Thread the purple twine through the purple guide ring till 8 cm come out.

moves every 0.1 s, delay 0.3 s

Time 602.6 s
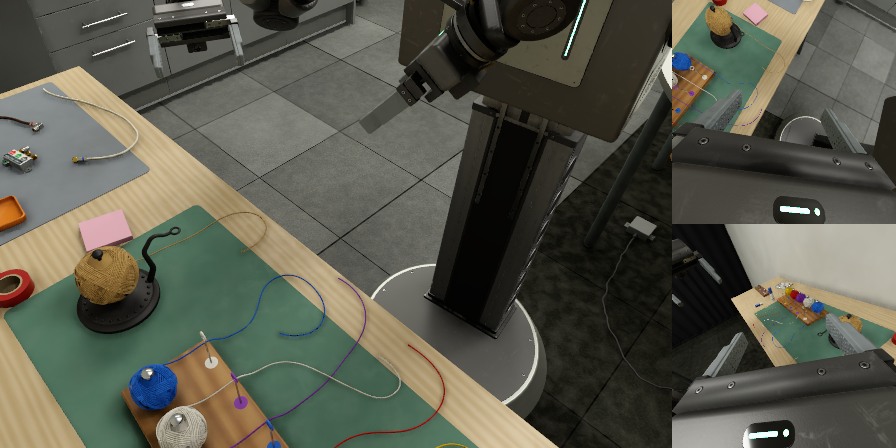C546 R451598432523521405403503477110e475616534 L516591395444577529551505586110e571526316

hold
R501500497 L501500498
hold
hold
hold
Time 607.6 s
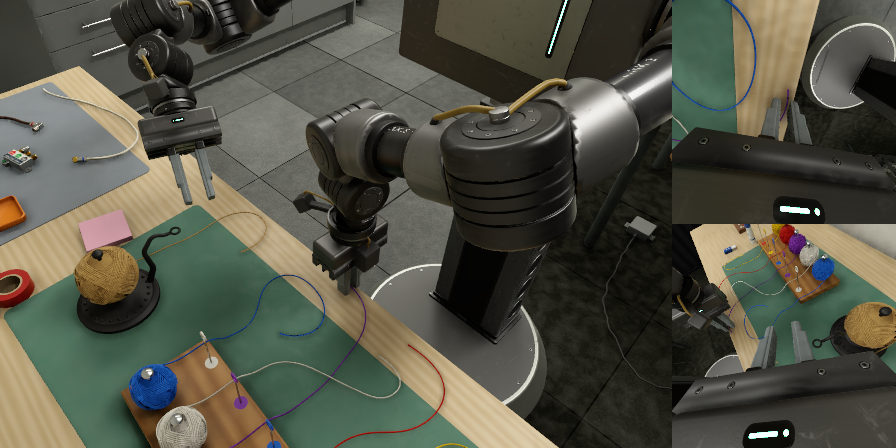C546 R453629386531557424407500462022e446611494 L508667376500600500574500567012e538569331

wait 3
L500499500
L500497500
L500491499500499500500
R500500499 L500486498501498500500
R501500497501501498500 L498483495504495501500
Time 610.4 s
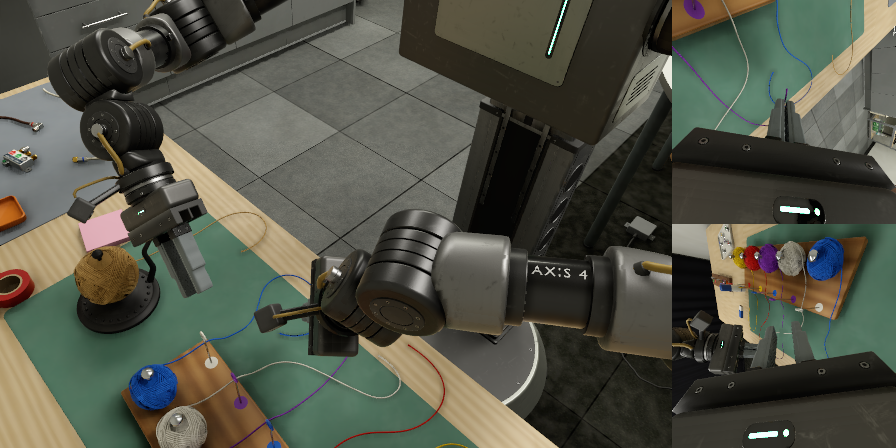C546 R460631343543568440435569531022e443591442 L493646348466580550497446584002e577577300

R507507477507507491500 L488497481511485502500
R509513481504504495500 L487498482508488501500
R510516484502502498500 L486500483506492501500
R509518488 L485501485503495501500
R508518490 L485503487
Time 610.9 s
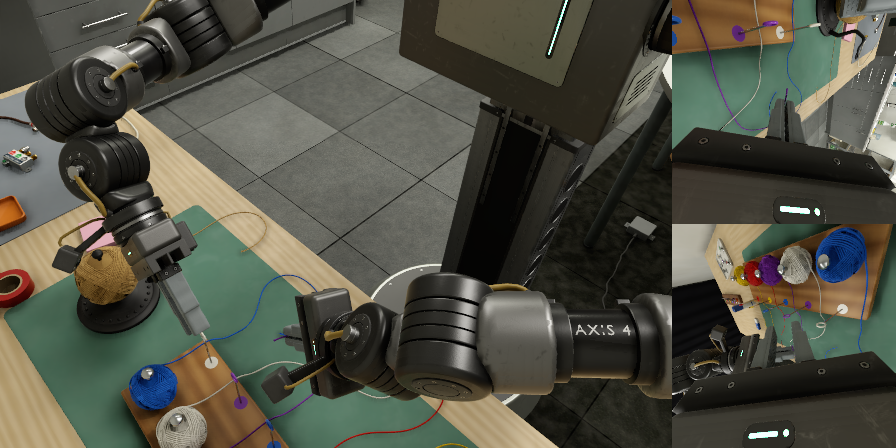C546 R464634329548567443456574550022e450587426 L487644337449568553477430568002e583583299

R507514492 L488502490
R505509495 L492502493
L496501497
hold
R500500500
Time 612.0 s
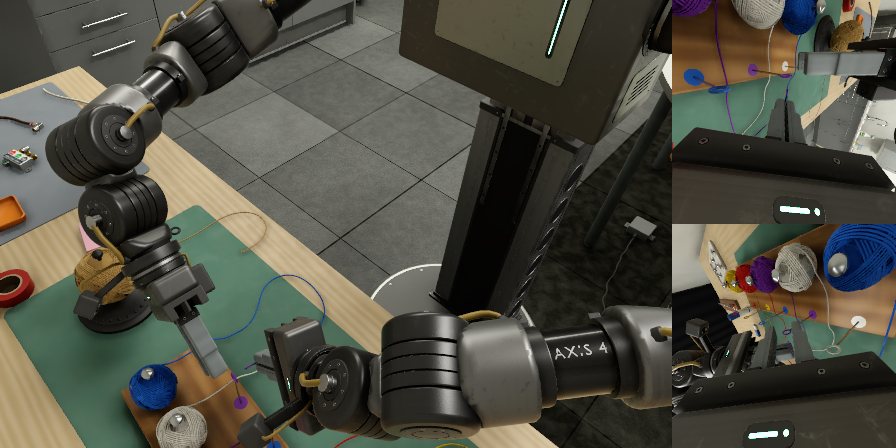C546 R468641324548567443457574551022e455589421 L480645331447567552474428565002e578584301

R500501500 L495500496503496497500
R501501499 L495499496502498498500
R503503497 L495499496
R505505495 L495499496
R506507494 L495499495
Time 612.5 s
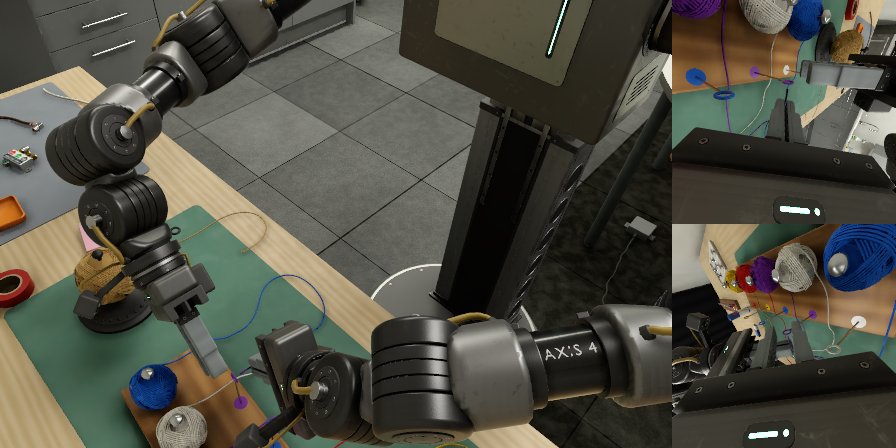C546 R468642324548567443457574551022e455589421 L478645329447567552467427560002e576584302

R506508494 L495499495
R505506495 L496499496
R503504496
R502502498 L499499499
hold
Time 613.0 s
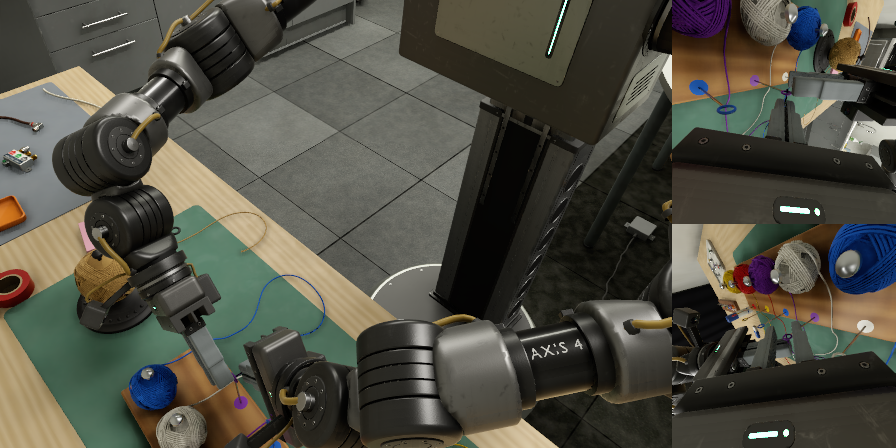C546 R470645322548567444457574551022e458589418 L475645327447566553467427559002e573582304

L500500500
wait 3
R500500500500501500484
hold
hold
R500499500
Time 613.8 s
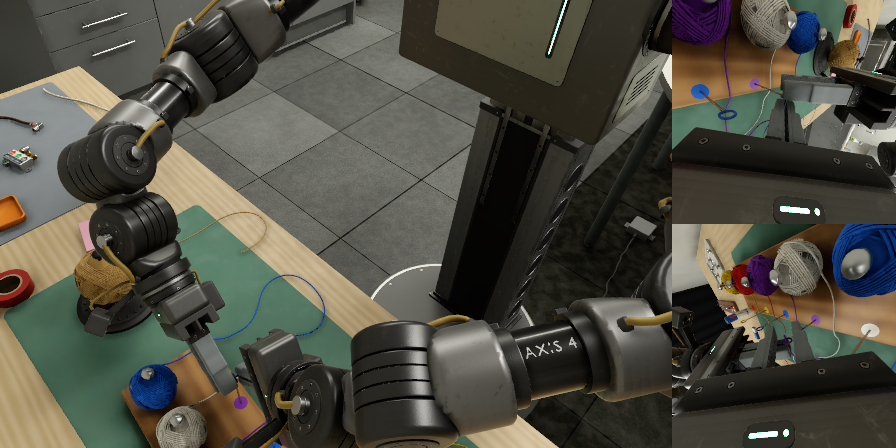C546 R471645321548567443457574551022e459589417 L475645327447567553467427559002e572582304

L500500500500500500513
hold
hold
hold
L501499500
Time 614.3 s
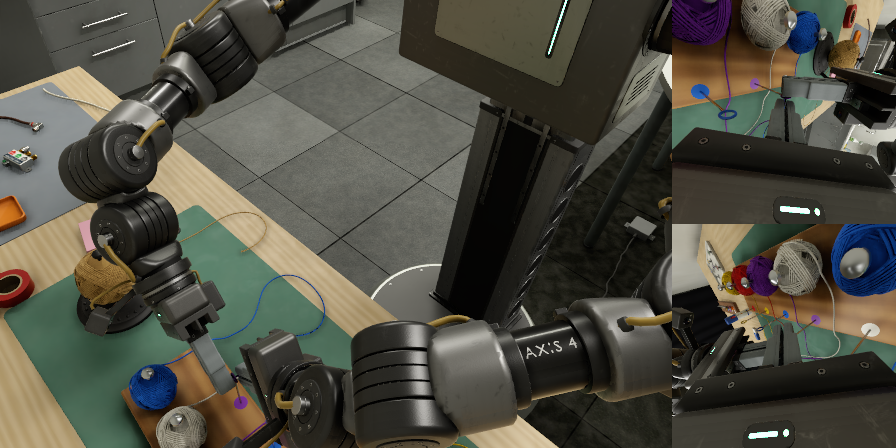C546 R471645321547567443457574552002e459590417 L475645327447567553467427559011e572582304

L503498500
R499499499 L505496499
R497499497 L510494499499500501500
R495498495 L514491498498500501540
R492497494499499501500 L516490499495501503540
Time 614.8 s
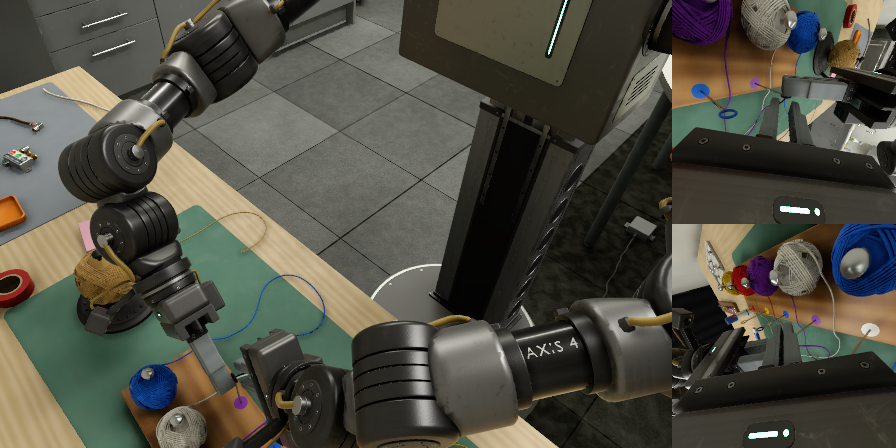C546 R470645321547567443457574552002e459589417 L476645327447567553467427559015e573582303

R489495493499498503500 L516489498491501504540
R488495493497497506500 L515490499487502506536
R489494494495496510500 L514490499485503508500
R489495496493494513500 L513491499483503509500
R489494496492493516500 L513492499483503509500
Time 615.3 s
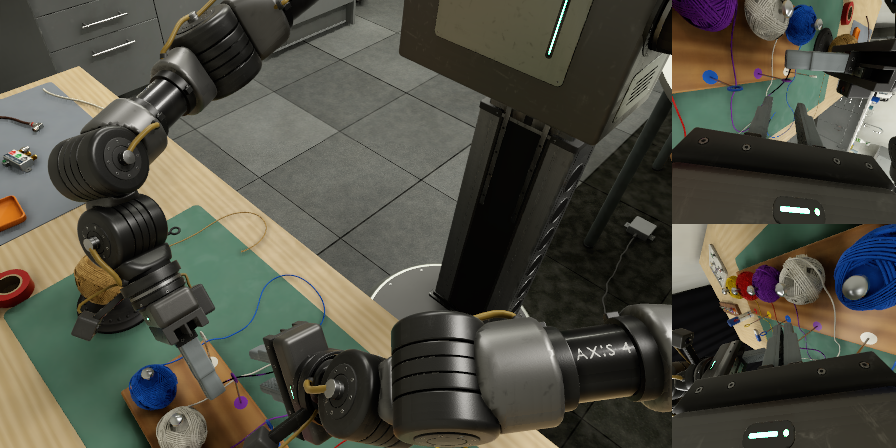C546 R466644318546568443453573549002e463583411 L483640326444569545471432568053e584580298

R489495496492493517500 L513491499483503509500
R490495496492493517500 L514491499483503509500e520493494
R489495496492493517500 L513490498482503509500
R489494496492493517500 L513490498482503509500
R489494497492492516500 L513491499483503509500
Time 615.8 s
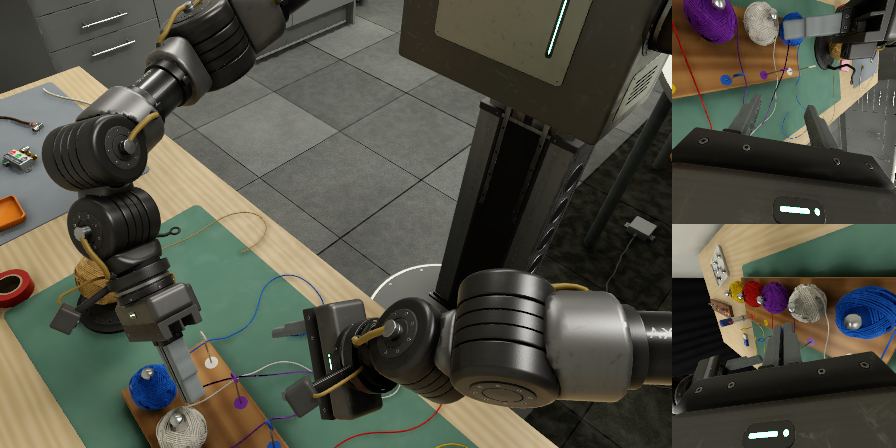C546 R461642316536571439433565536002e458583416 L489636325436571530483449584060e596578294

R489494496491492517500 L513490500483503509500
R490497495491492517500 L513490499483503509500
R490500496492493517500 L513490499483503508500
R490502495492493516500 L512491499484503508500
R489505495492493517500 L510492499486502507500
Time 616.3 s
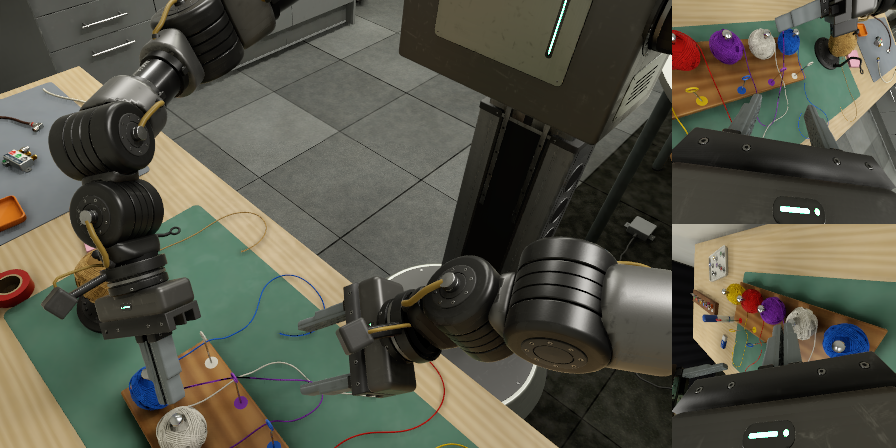C546 R456639314524571434413546517002e454583420 L495631324426566513494475597060e606577292

R489508494491492517500 L508494499489501506500
R490509494492492517500 L505496500493501504500
R491509495492493515500
R491507495493494514500
R493506497495496511500
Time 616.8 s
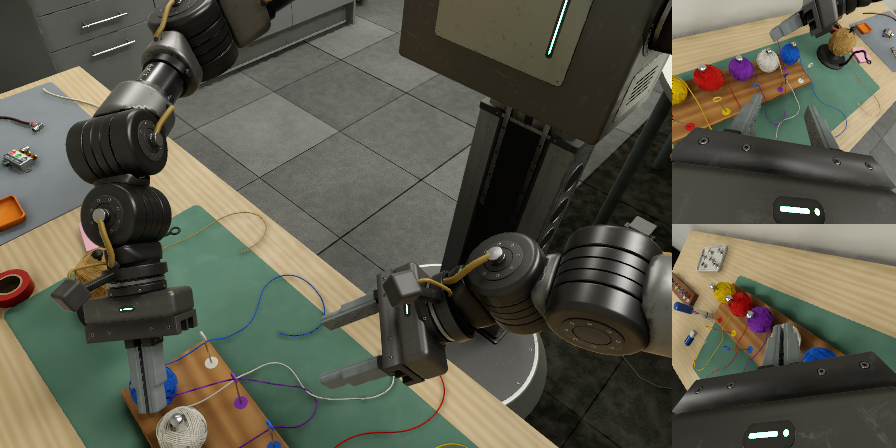C546 R451641311513567427402520501002e452586423 L501627324419558500499498600060e613579292

R495503498496497507500
hold
R499500500499500501500
hold
hold
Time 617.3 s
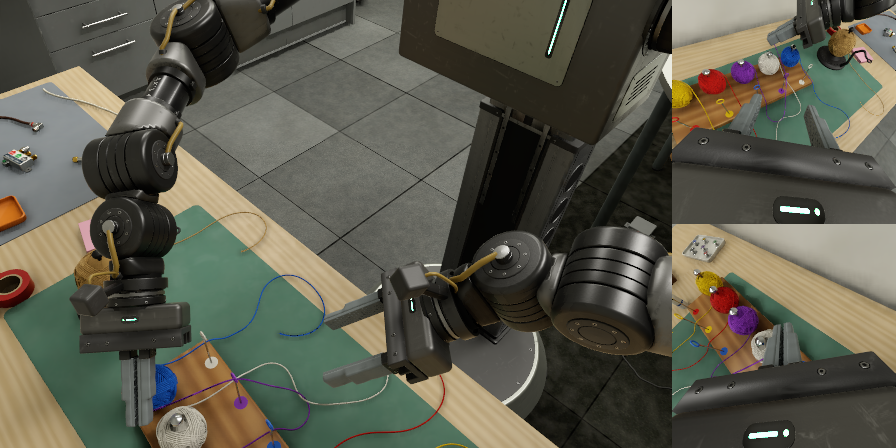C546 R448644310507562422400501491002e452588425 L501627324418558500500500600060e613579292

R500500500500499500516
hold
hold
hold
hold
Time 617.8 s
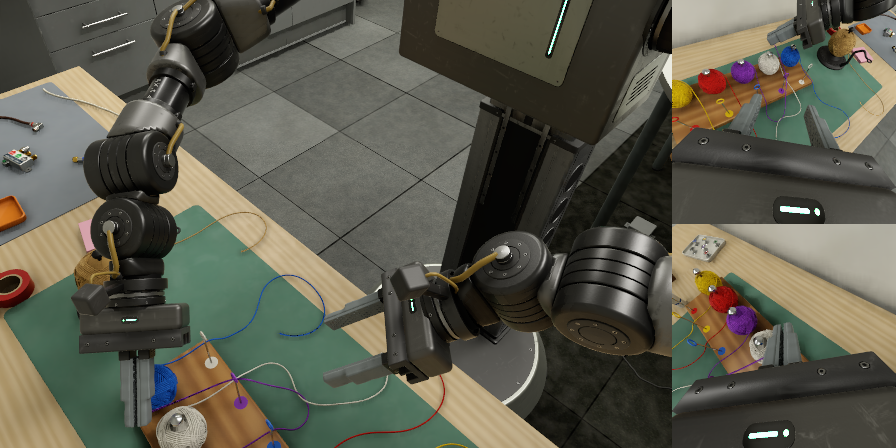C546 R448644310507561421400500491008e452588425 L501627324418558500500500600060e613579292

R500497502
R500493505
R499487509
R499481513500500500540
R498475519500500500540
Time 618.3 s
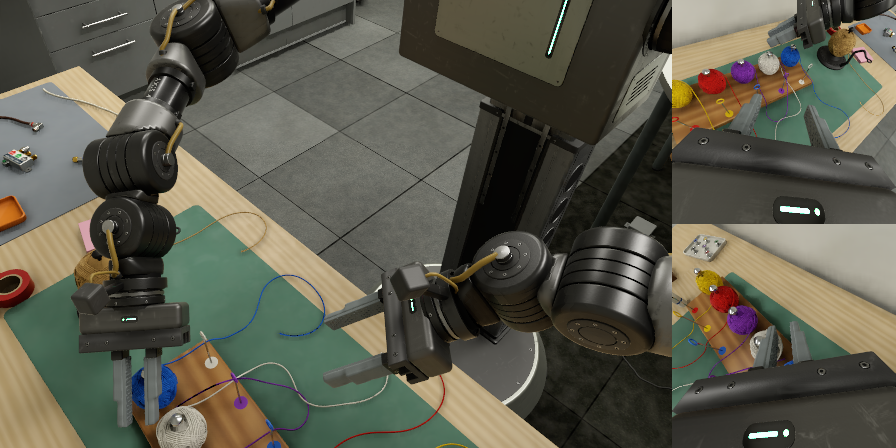C546 R447643310507561421400500491018e451588426 L501627324418558500500500600060e613579292

R498471525500500500539
R497469530
R497469533
R497470532
R498475529
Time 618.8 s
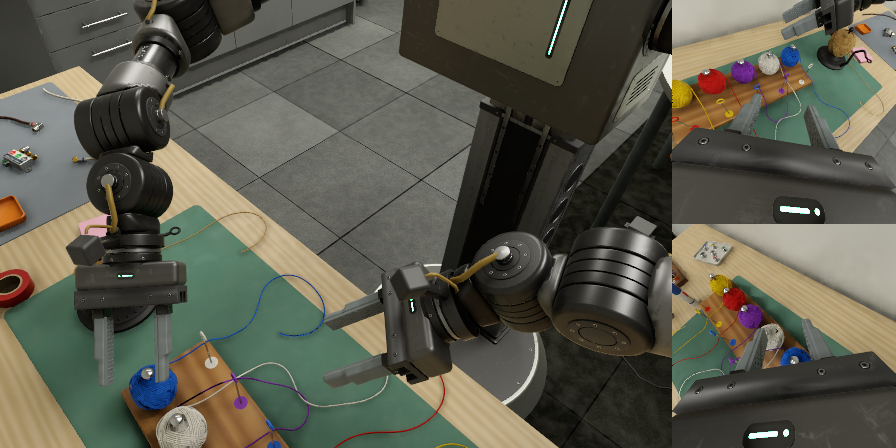C546 R446630322507561421400500491059e443583437 L501627324418558500500500600060e613579292

R498481521
R499488514
R500495507
hold
hold
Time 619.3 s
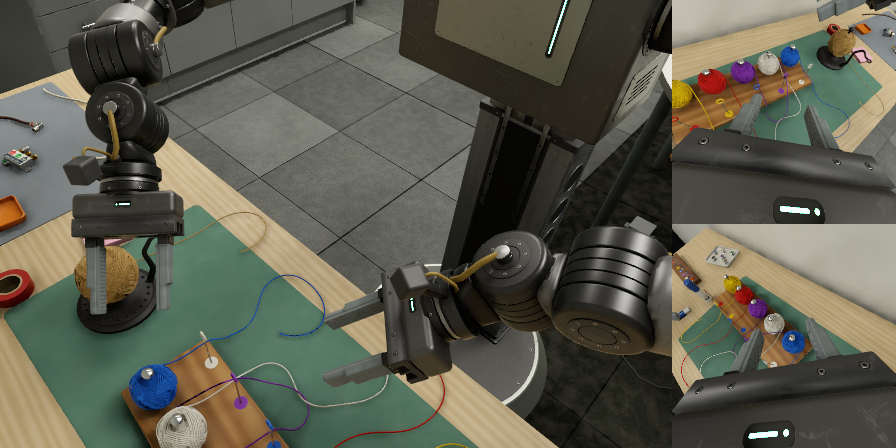C546 R446620333507561421400500491059e436577449 L501627324418558500500500600060e613579292

hold
hold
hold
hold
hold
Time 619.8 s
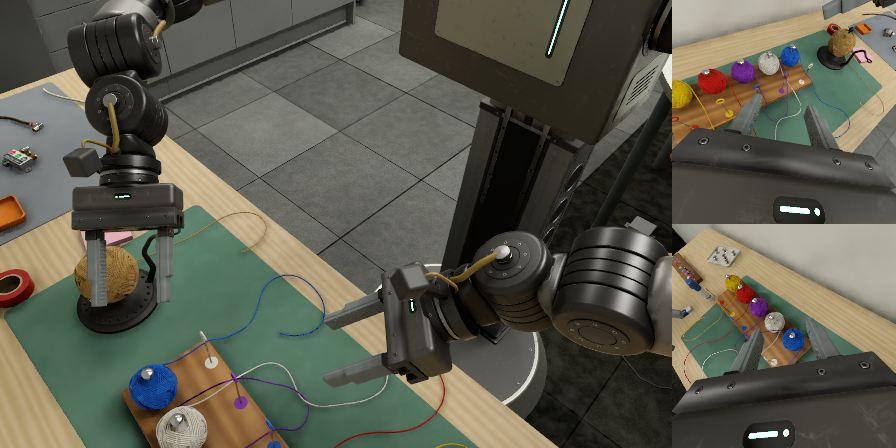C546 R446620333507561421400500491059e436577450 L501627324418558500500500600060e613579292

hold
hold
hold
hold
hold
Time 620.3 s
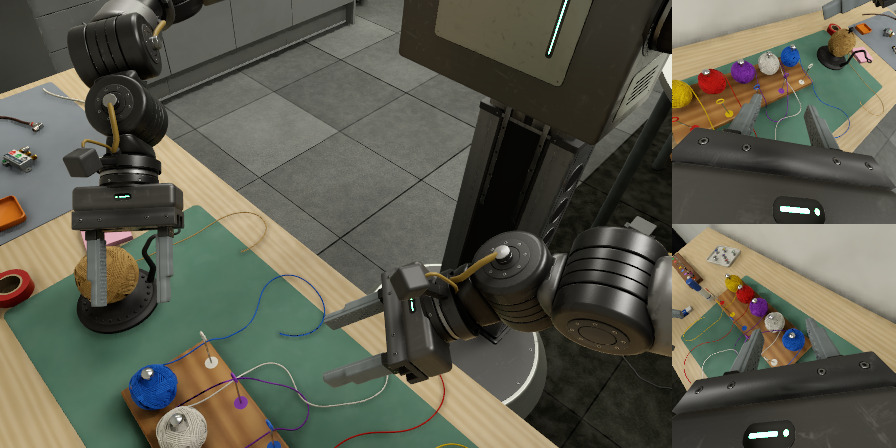C546 R446620333507561421400500491059e436577450 L501627324418558500500500600060e613579292

done
